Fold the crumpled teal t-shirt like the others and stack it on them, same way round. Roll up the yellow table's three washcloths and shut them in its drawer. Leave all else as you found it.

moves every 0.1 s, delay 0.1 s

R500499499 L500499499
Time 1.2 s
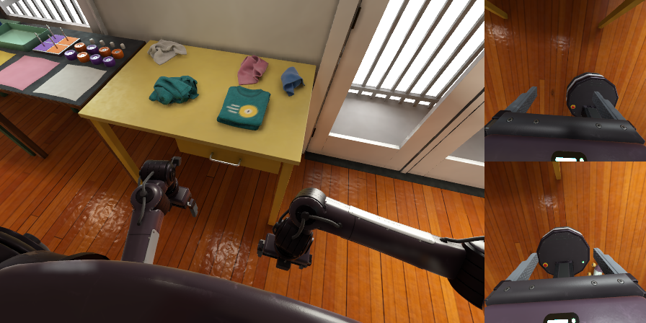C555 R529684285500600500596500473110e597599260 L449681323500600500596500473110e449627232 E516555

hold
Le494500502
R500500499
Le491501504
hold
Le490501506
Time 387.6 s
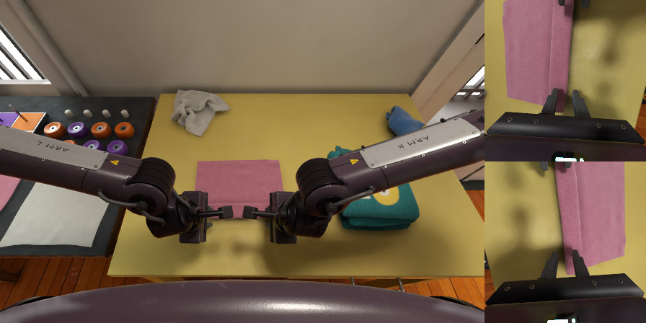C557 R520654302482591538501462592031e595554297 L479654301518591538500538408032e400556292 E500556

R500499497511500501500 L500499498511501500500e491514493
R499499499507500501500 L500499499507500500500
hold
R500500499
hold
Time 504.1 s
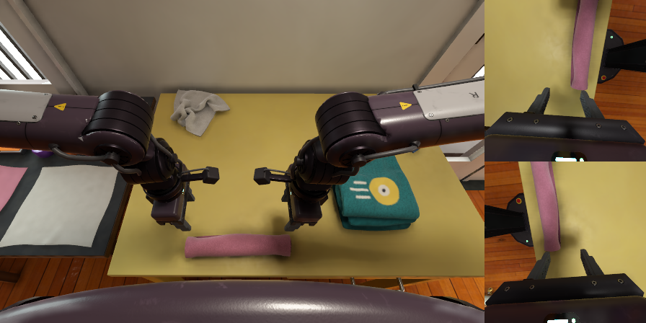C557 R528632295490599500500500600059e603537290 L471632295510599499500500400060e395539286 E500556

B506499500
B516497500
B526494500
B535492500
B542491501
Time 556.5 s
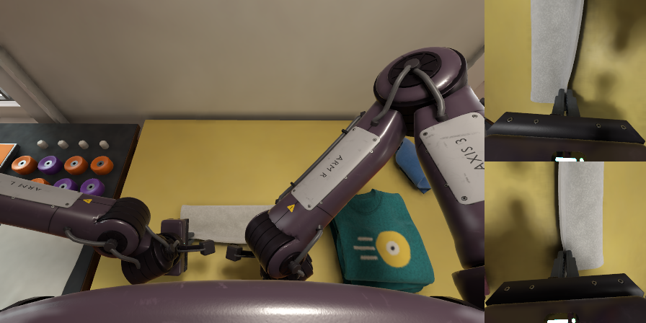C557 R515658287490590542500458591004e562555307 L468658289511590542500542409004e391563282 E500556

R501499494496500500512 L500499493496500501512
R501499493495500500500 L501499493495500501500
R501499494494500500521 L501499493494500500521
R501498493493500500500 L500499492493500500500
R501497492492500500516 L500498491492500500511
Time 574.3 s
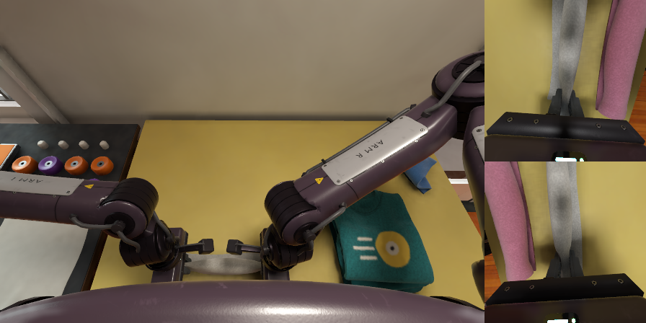C556 R515658270489599498500502600014e579554305 L468658270511599498500498400013e391567281 E500556

R500500493493500499500 L501501492493500500500
R500500498488500500500 L500501498488500500500
R501500502486500500500 L500500502486500500500
R501499502486500501500 L500500502486500501507
R500499502486500501500 L501500502486500500500
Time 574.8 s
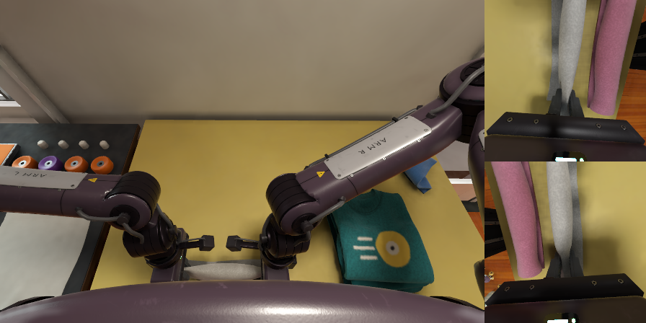C556 R515658268490598483500517598014e582555303 L468658268511598483500483401013e391567281 E500556

R501499502487500500500e504500499 L501500502486500500500
R501499502487500500500 L500500502486500500500
R500499502488500500510 L501499503488500500510
R500500501497500500506 L501499503497500500507
R501500500506500500516 L501500501506500500507
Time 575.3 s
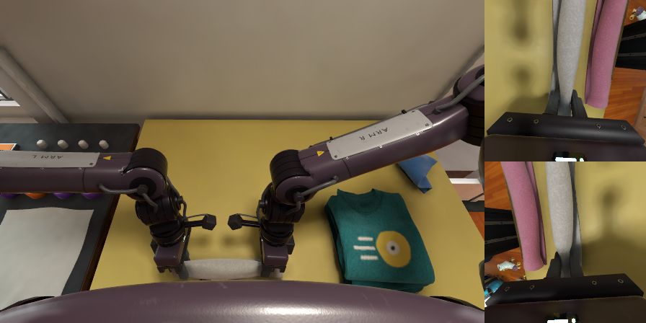C557 R515657269490590459500542591014e585555302 L468657269511590459500458409023e394567284 E500556

R501499500511500500500 L500499500510500500500
R500499500512500500520 L500499500512500500518e496494497
R500500501512500500500 L500500501512500500500
R500501502511500500531 L501500502512500500516
R501500501511500500500 L501501501511500500500
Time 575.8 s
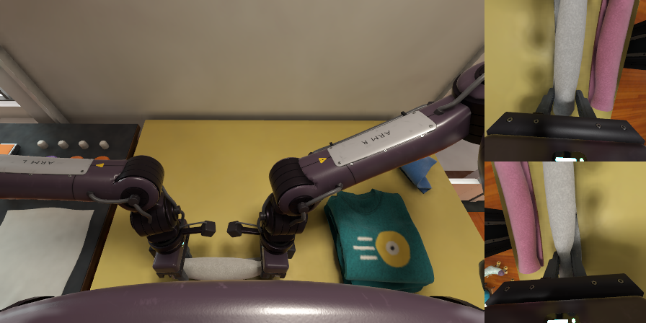C556 R515658270489597477500523597021e584554303 L468658270511597477500477403048e391566282 E500556

R501500500511500500540 L501500500511500500512
R500500499510500500529e490497505 L500499500510500500500
R500499499508500500527 L500499499508500500512
R500499499507500500500 L500500499507500500500
R501499499506500500500 L501499499506500500500
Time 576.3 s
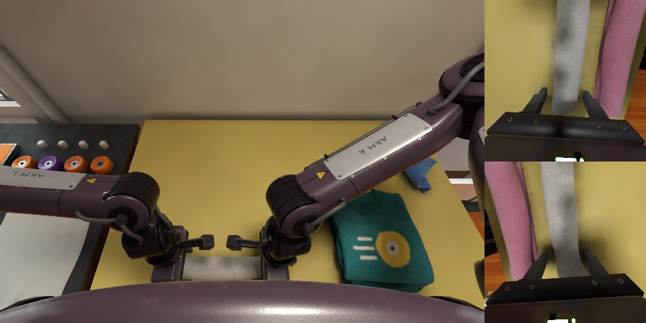C556 R515658270490599495500505600076e580553304 L468658270511599495500495400076e390567281 E500556

R501500499504500500500
L501499499501500500500
hold
hold
R500490500496500500500 L501492500497500500503
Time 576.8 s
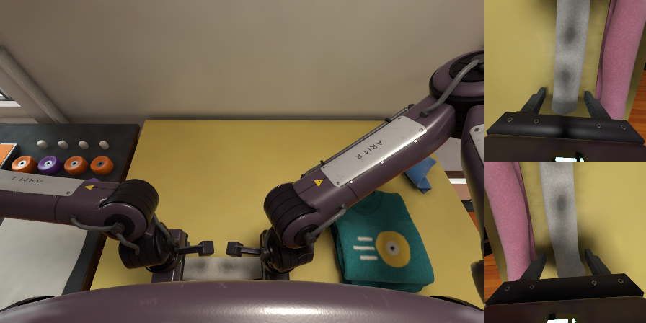C557 R515658270490599500500500600076e578553305 L468658270511599499500499400076e390567281 E500556

R500482501493500500500 L500483501493500500500
R500481502491500500500 L500482502491500501500
R500484501491500500500 L501484501491500501500
R500485502491500500500 L501484501491500500500
R501484504492500500493 L500484504492500500490
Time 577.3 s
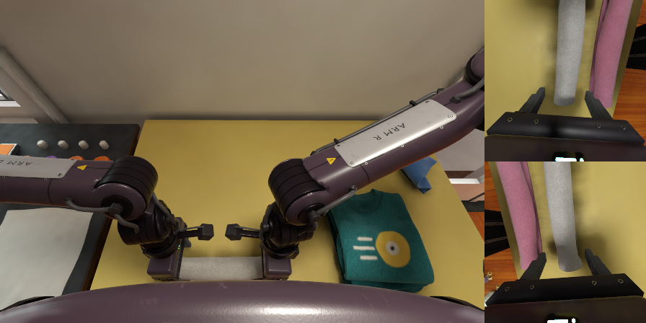C557 R515650271490598486500514599076e584548303 L468650271510598486500486401079e390563282 E500556

R505481516 L498481516497500500500e499480502
R510477529502500500484 L496477529502500500481e499471502
R512476534505500500500 L495476534504500500500e499469499
R512477534505500500483 L495477535505500500476e499474498
R510484532505500500500 L496483533505500500500e500484499
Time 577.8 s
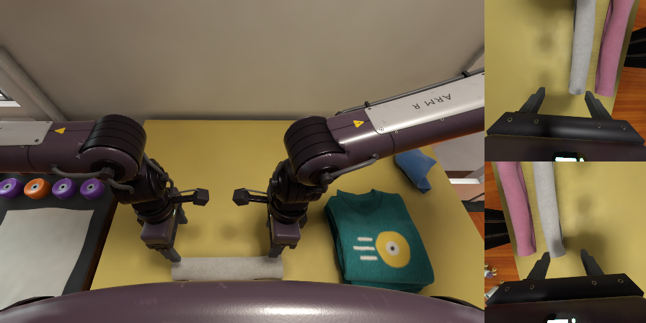C557 R520637286490598486500514599055e594538296 L465637287511598486500486401079e389548281 E500556

R508491530506500500495 L497491530506501500471
R508494529506500499500e503492496 L496494529506500500500
R508494529506500500495e504492495 L496494529506500500486e504487501
R508494529506500500500 L497494529507500500500e505485502
R508494527506500500500 L498494526506500500500
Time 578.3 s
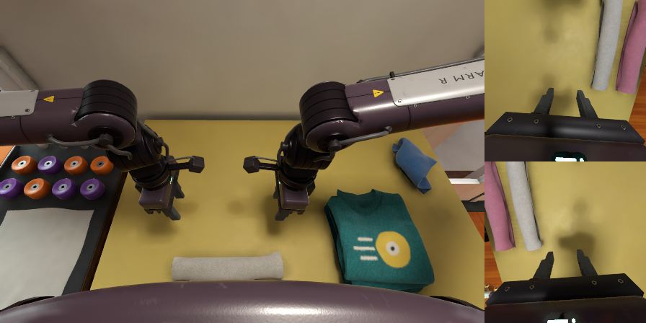C557 R524633302489599495500505600045e597534293 L463633302511599495499495400045e390544281 E500556

R505496516504500500500 L498496515504500501500
hold
R500500499
hold
L500500499
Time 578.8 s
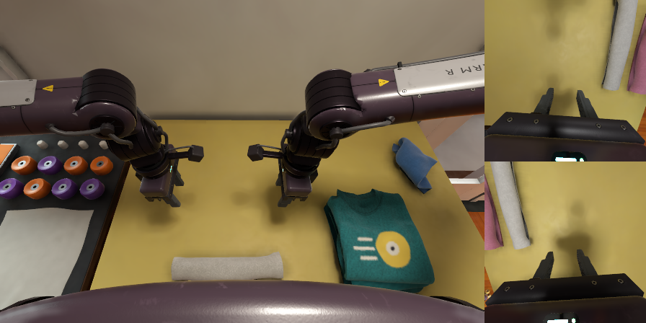C557 R525632308490599500500500600045e598533292 L463632308510599500499500400045e390542282 E500556

hold
hold
L500500499
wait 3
R518497505501506499500
R535494511501512498497
R541492512501514498500
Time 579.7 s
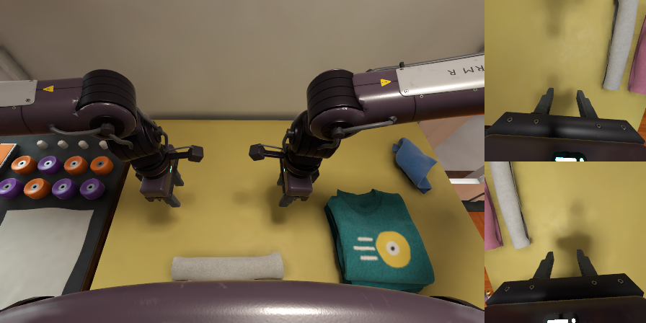C557 R528632309491600501503500600045e601533291 L463633308510599500500500400045e391542281 E500556

R542492512501514498500e523498478
R541493512502514497500e521498479
R540493513502514497500e519501480
R540493513501513497500e517502481
R540493512501513498500e515503481
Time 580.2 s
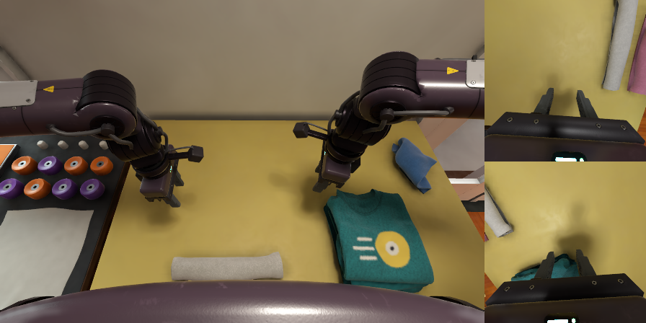C557 R551628316495600505530497595042e614533278 L462633308510599500500500400045e390542282 E500556

R540493512501514498497e513502482
R541493512501514497500
R541497510501514498500
R541501509502514499500
R541504508502514499500
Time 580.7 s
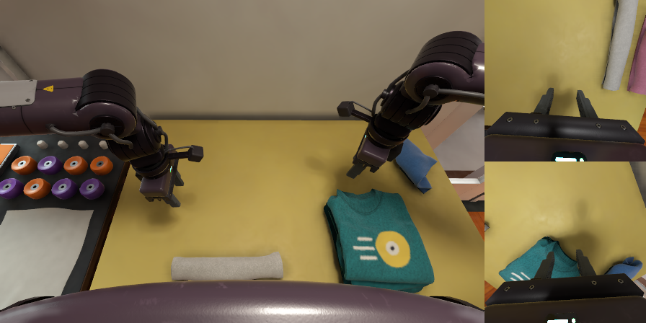C557 R576625324500600508556494583042e624537265 L462632308510599500500500400045e390542281 E500556

R541504507502515499500
R541503507501515499500
R541503508501514499500e504504492
R541503508502514499500e503502493
R541503508502514499500
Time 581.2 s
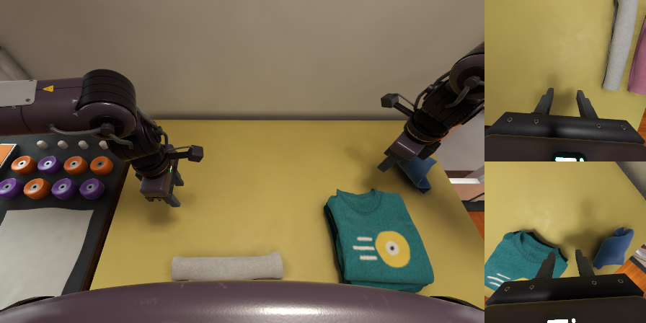C557 R599628329504600509576491564039e628541257 L462632308510599500500500400045e390542282 E500556

R541503508502515499500
R541503508501515499497
R541502507501514500500
R540503507502514500500
R541503508502515499500
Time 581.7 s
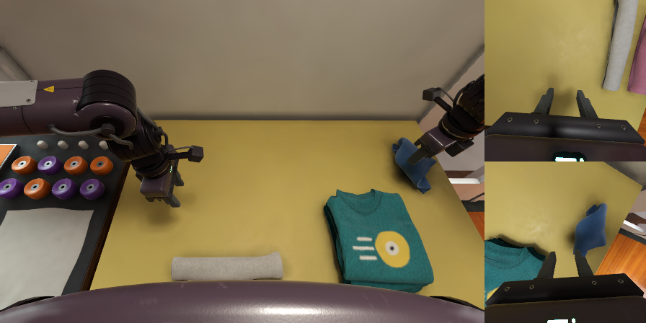C557 R620630333506599510590490543036e628543256 L462633308510600500500500400045e390542282 E500556

R538502507501513499500
R522500504501508499500
hold
R499498499
hold
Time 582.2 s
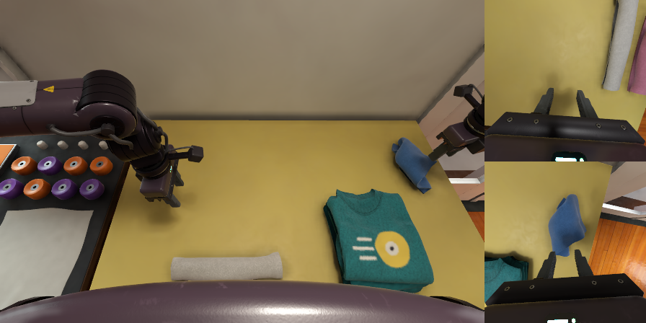C557 R635631336509599510596489525036e628544257 L462633308510600500500500400045e390542281 E500556

hold
hold
R498499499
hold
hold
R498498499
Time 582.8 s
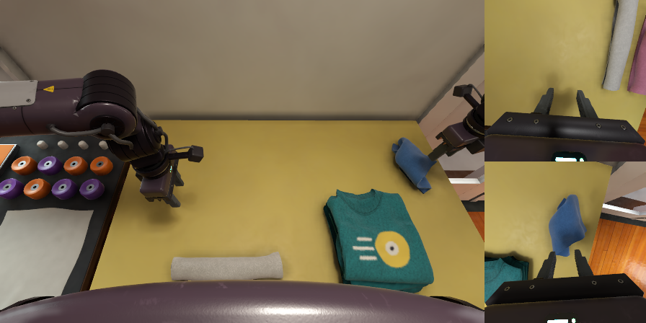C557 R635631336509599511596488525036e628544257 L462633308510600500500500400045e390542282 E500556

hold
hold
R501509489499500501500
R502519480498500502500
R503522476498500502500
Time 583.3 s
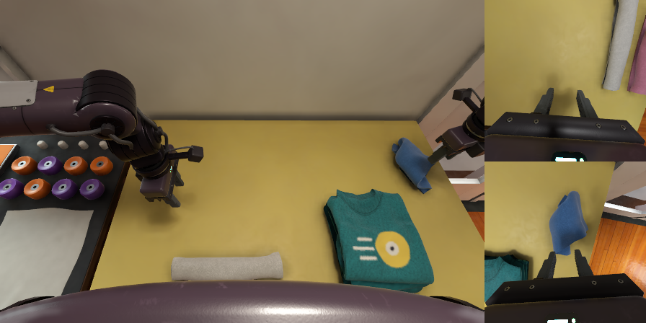C557 R635635332508599509596490525036e629546255 L462633308510600500500500400045e390542281 E500556

R503521476498500502500e505513488
R503521476498500502500
R503520478498500502500
R501511487
hold
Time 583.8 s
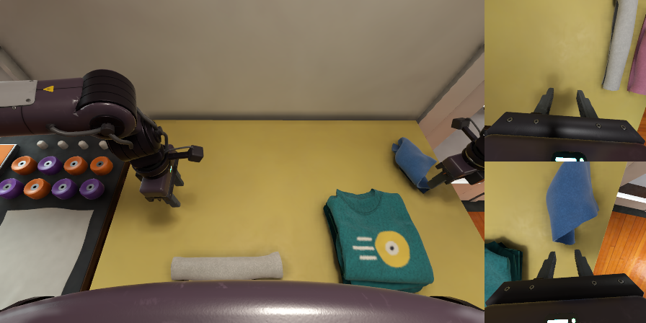C557 R637646322504600506597494525036e631550249 L462632308510600500499500400045e390542282 E500556

hold
hold
hold
R504507505498502504503
R508514512496505509506
R509517516496505511500
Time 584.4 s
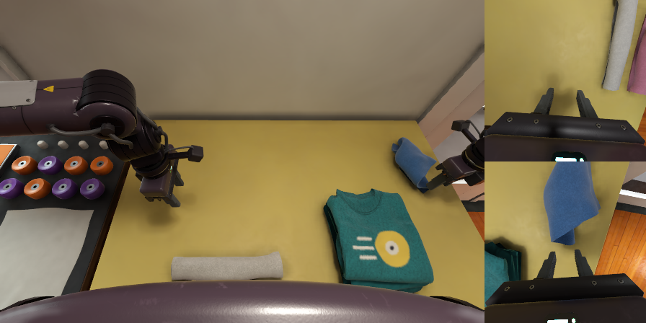C556 R638648324500600503597499523037e630550251 L462632308510600500500501400045e390542282 E500556

R507517515497505510500
R504515509
R501513504500501501500
R499513501 L499499498
R499513502
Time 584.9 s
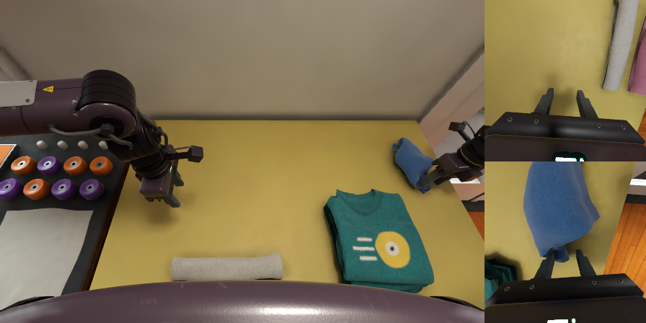C557 R641658329488599500598512517042e624553266 L462632308510600500500500400045e390542281 E500556

R499508501
R499502500
hold
hold
hold
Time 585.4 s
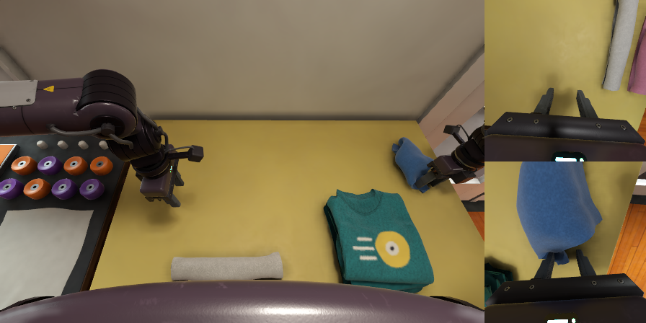C557 R641661330488599500598512517042e623555269 L462632308510600500500500400045e390542282 E500556

R499500499
R499501499500500500500
R499502499
R499502499500500500494
hold
hold
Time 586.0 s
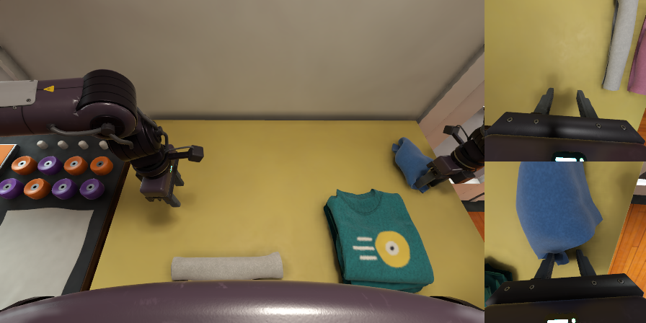C556 R641661330488599500598512517042e623556269 L462632308510600500500500400045e390542282 E500556

hold
R499502499500500500493
hold
R500501498500500499494
hold
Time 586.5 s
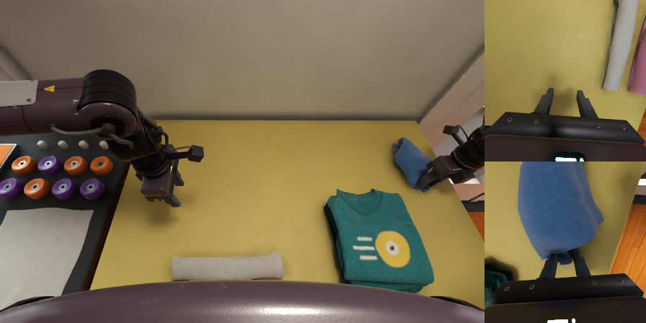C556 R641661330487599500598513517025e623556269 L463633308510599500500500400045e390542282 E500556

R501502498500500499490
R501503498500500499490
R501503498500500499495
R501502498
R501503498500500499493
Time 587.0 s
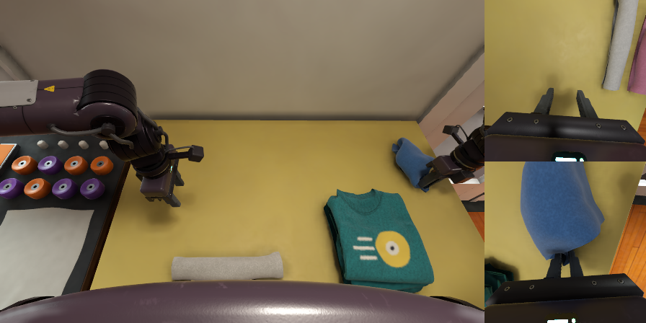C556 R641661330488599500598512518013e624556269 L463633308510599500500500400045e390542282 E500556

R501503498500500499493
hold
R502502498
hold
hold
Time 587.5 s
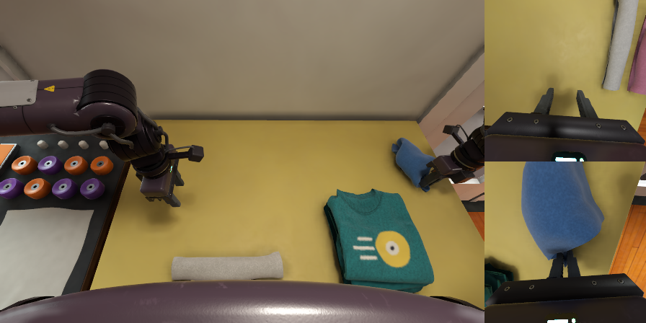C557 R641661330488599500598512518007e624555269 L463633308510599500500500400045e390542282 E500556

hold
hold
hold
hold
hold
hold
hold
R501501498
hold
R501502498
R500502498
hold
hold
hold
hold
hold
hold
hold
hold
hold
R500501498
hold
hold
R500502498
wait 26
R499489500
R498477503e501496499
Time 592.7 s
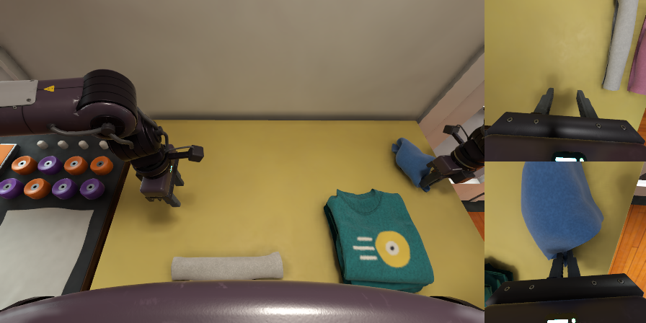C557 R641659330488599500598512517006e624555268 L462633308510600500500500400045e390542282 E500556

R495469508501498498500
R493466510502496497500
R492464511502495496500 L498499499500500499500
R492465511502495496500
R493465512502494496500 L499500499
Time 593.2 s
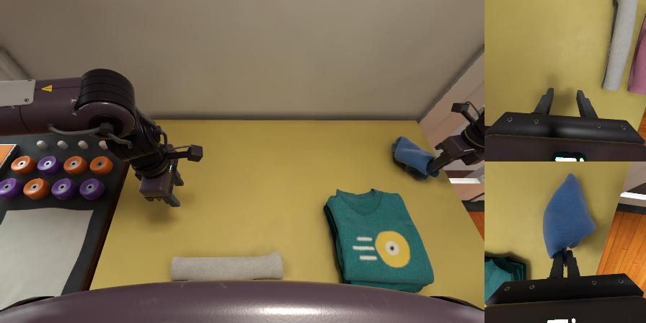C557 R638641336494600503597506525006e625549265 L462632308511599500499500400045e389542281 E500556

R493466512502494495500e497484503
R493466512503494495500
R492464511503494496500
R490463509502494498500
R489461509502492499500
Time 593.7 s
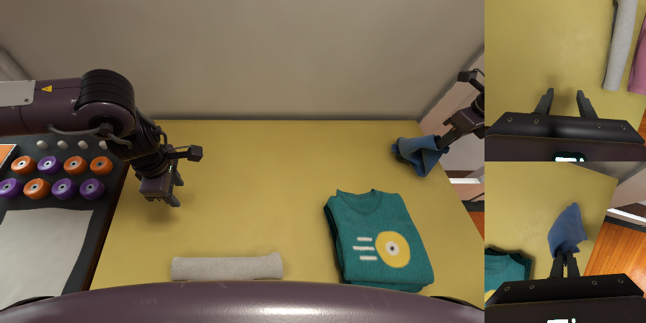C557 R635624342500600507594497535006e624543265 L462632308511599500499500400045e389542281 E500556

R488460509502492499500
R487460509502492499500e492481507
R487460509502491499500e489474508
R488459508502491499500e488473506
R488459508503492499500e487472505
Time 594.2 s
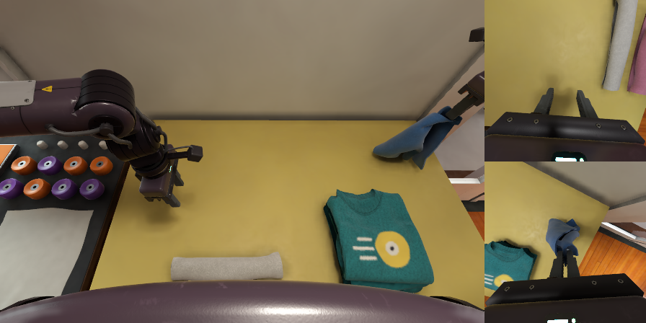C557 R628600348500599511586494551006e620531267 L462632308511599500500500400045e389542281 E500556

R486461508502492499500e484472506
R478467506502490498500e486477506
R470474503501489498500e488482503
R466477501501489498500e489483502
R465477502501489498500e488483503
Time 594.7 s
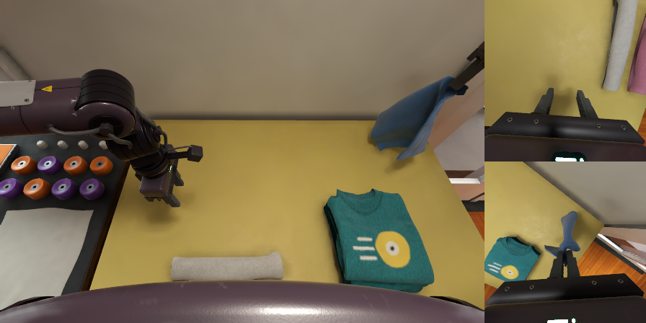C557 R617585352501599515576490564006e615520267 L462632308511599500500500400045e390542281 E500556

R465477502501489498500e486483504
R465477501501489499500e485484505
R465477501501489499500e484485505
R465478501501488499500e484485505
R463486499501488499500e487489506
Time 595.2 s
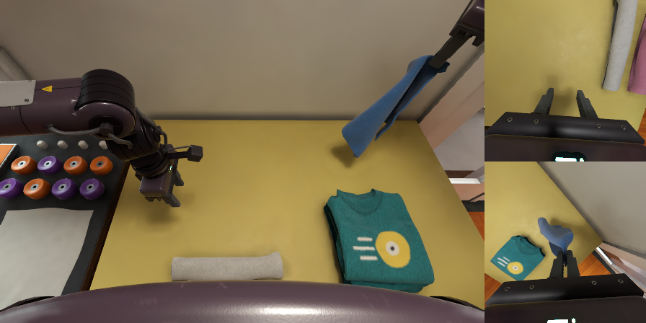C557 R598572353501599517561486578006e609511268 L462632308511599500500500400045e390542281 E500556

R460495498501489500500e489491505
R459500497500489500500e488493506
R460499496500488500500e489495507
R459499496500488501500e489496508
R460499496500489501500
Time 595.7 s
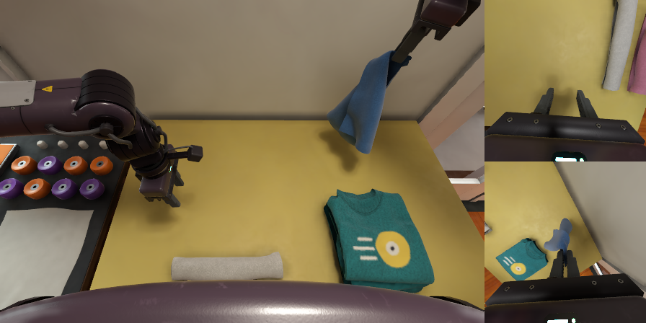C557 R574570352497598517540486591006e602506270 L462632308511599500500500400045e390542281 E500556

R460500496500489500500
R459500497500488500500
R460499497500488501500
R460499496500488501500
R460499496500489500500e481495510
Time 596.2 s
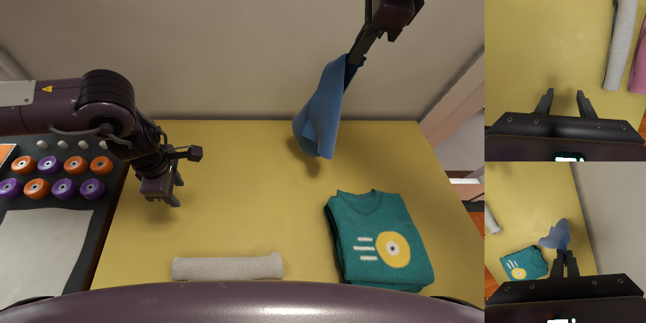C557 R552570351493599516519486597006e595504275 L462632308511599500500500400045e390542281 E500556

R460499496500489500500e479494510
R460499496500488501500e479496511
R464499497500489501500
R478499498
R493499498500498500500
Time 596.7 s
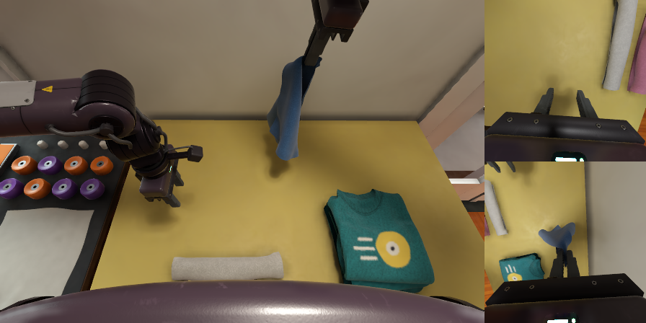C557 R533570350490599514501486599006e587502279 L463633308511599500500500400045e390542281 E500556

hold
hold
hold
hold
R502500499
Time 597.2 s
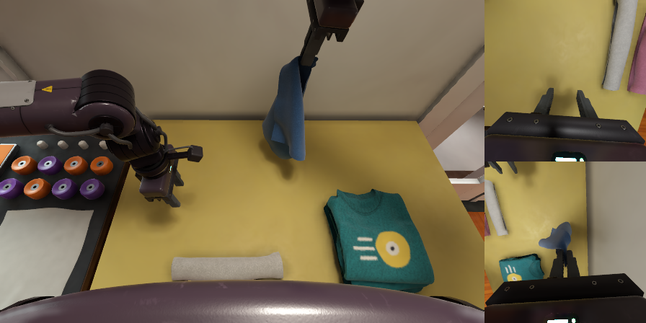C557 R532570350490599514500486599006e586501280 L463633308511599500500500400045e390542281 E500556

hold
hold
hold
hold
hold
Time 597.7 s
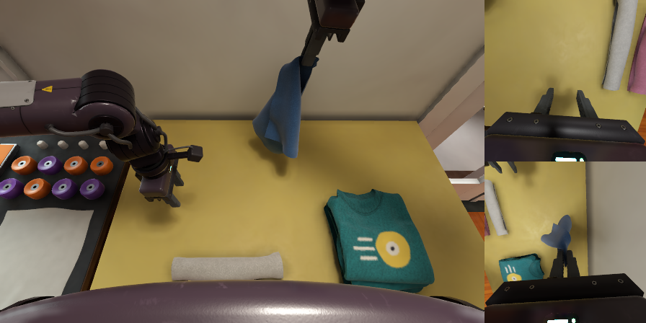C557 R533570350490599514500486599006e586502279 L463633308511599500500500400045e390542281 E500556

hold
hold
hold
hold
hold
